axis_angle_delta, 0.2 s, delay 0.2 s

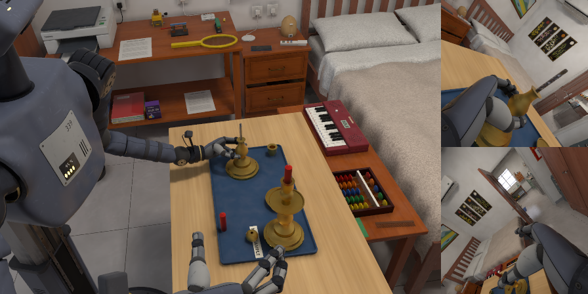R 521 -209 556, 6 98 -19, 100 -6 -2, 96, tips 15 -12 123, 21 106 124, 4 106 125, -13 107 122, -28 104 102. L 384 519 95, 98 -19 -11, -19 -98 1, 47, tips 16 -14 125, 24 -77 126, 7 -76 126, -10 -43 56, -22 -42 51. Camera 592 -514 1005, -20 74 -64, 98 21 -6

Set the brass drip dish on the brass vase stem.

right position: 0.0 0.0 0.0; rotation: 0.03 -0.16 -0.99 0.1
left position: -3.9 -0.4 2.2; rotation: 0.49 0.80 -0.36 2.7; gripper: 5.7; thumb: -0.2 0.0 -0.1; index: 0.0 -0.3 -0.1; middle: 0.0 -0.4 -0.1; ring: 0.0 0.2 1.0; little: 0.1 0.2 0.9
